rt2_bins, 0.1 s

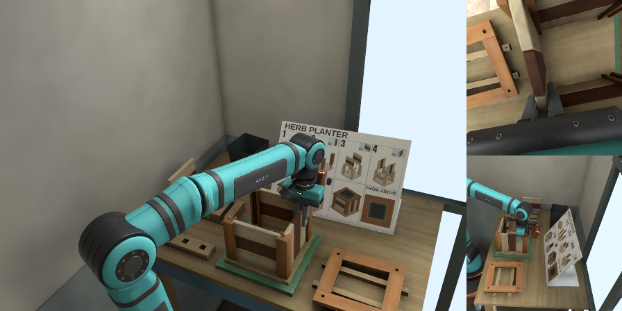R 500 -35 133, -13 -3 -99, -29 96 0, 13. Camera -233 -598 958, 56 63 -54, 71 -70 -8

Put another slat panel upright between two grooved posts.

0 128 128 128 128 128 128 177
